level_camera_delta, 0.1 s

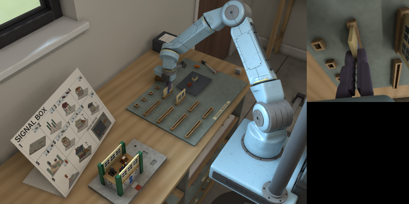R 70 999 1192, 0 100 0, 80 0 -60, 4. Base. Camera 1062, 0 68 73, 100 0 0

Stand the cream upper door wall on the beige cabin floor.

R500486500500500500496 B500500500
